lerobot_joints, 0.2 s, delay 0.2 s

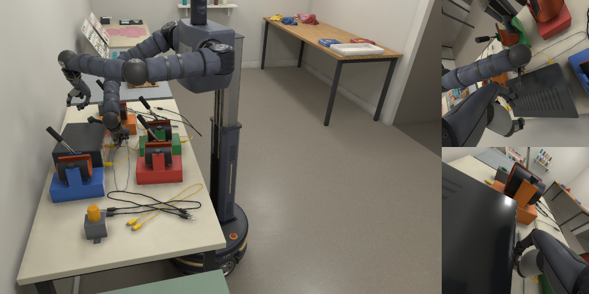R joints 61 17 -103 78 -109 102 18, 420 -154 840, 7 -6 -100, -60 -80 0, 0, tips 13 38 124, 26 51 126, 9 51 126, -10 40 59, -21 40 53. L joints 87 -3 -88 55 -77 78 54, 585 -122 1100, 50 -29 -82, 87 15 47, 28, tips 15 -25 124, 24 -69 126, 6 -68 125, -10 -40 66, -22 -39 60. Torso joints 830. Base. Camera 736 1316 1711, -45 -72 -52, -86 51 4
{"right_j1.pos": 61.0, "right_j2.pos": 17.3, "right_j3.pos": -103.2, "right_j4.pos": 78.5, "right_j5.pos": -108.7, "right_j6.pos": 102.0, "right_j7.pos": 18.4, "right_grip.pos": 0, "right_thumb_x.pos": 13.2, "right_thumb_y.pos": 37.5, "right_thumb_z.pos": 124.4, "right_index_x.pos": 25.7, "right_index_y.pos": 50.8, "right_index_z.pos": 125.9, "right_middle_x.pos": 8.7, "right_middle_y.pos": 50.7, "right_middle_z.pos": 125.6, "right_ring_x.pos": -9.7, "right_ring_y.pos": 40.2, "right_ring_z.pos": 58.6, "right_little_x.pos": -21.1, "right_little_y.pos": 39.8, "right_little_z.pos": 52.7, "left_j1.pos": 87.0, "left_j2.pos": -3.0, "left_j3.pos": -88.1, "left_j4.pos": 54.7, "left_j5.pos": -77.0, "left_j6.pos": 78.1, "left_j7.pos": 53.7, "left_grip.pos": 29, "left_thumb_x.pos": 14.8, "left_thumb_y.pos": -25.4, "left_thumb_z.pos": 124.5, "left_index_x.pos": 24.1, "left_index_y.pos": -68.7, "left_index_z.pos": 125.9, "left_middle_x.pos": 6.4, "left_middle_y.pos": -68.2, "left_middle_z.pos": 124.9, "left_ring_x.pos": -9.8, "left_ring_y.pos": -40.4, "left_ring_z.pos": 65.8, "left_little_x.pos": -21.6, "left_little_y.pos": -39.4, "left_little_z.pos": 59.8, "t1.pos": 830.1, "forward.pos": 0.0, "left.pos": 0.0, "turn_left.pos": 0.0}

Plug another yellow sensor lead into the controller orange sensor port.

{"right_j1.pos": 61.0, "right_j2.pos": 17.0, "right_j3.pos": -103.2, "right_j4.pos": 78.9, "right_j5.pos": -109.3, "right_j6.pos": 101.9, "right_j7.pos": 19.0, "right_grip.pos": 0, "right_thumb_x.pos": 15.8, "right_thumb_y.pos": 45.6, "right_thumb_z.pos": 120.5, "right_index_x.pos": 23.0, "right_index_y.pos": 49.7, "right_index_z.pos": 123.9, "right_middle_x.pos": 6.7, "right_middle_y.pos": 51.8, "right_middle_z.pos": 122.7, "right_ring_x.pos": -9.7, "right_ring_y.pos": 40.5, "right_ring_z.pos": 61.1, "right_little_x.pos": -20.9, "right_little_y.pos": 40.0, "right_little_z.pos": 54.7, "left_j1.pos": 86.9, "left_j2.pos": -3.3, "left_j3.pos": -88.1, "left_j4.pos": 53.9, "left_j5.pos": -76.9, "left_j6.pos": 78.2, "left_j7.pos": 53.2, "left_grip.pos": 29, "left_thumb_x.pos": 14.8, "left_thumb_y.pos": -25.5, "left_thumb_z.pos": 124.5, "left_index_x.pos": 24.1, "left_index_y.pos": -69.0, "left_index_z.pos": 126.0, "left_middle_x.pos": 6.5, "left_middle_y.pos": -68.2, "left_middle_z.pos": 124.9, "left_ring_x.pos": -9.7, "left_ring_y.pos": -40.5, "left_ring_z.pos": 65.7, "left_little_x.pos": -21.4, "left_little_y.pos": -39.4, "left_little_z.pos": 60.2, "t1.pos": 830.1, "forward.pos": -0.2, "left.pos": 0.0, "turn_left.pos": 0.0}
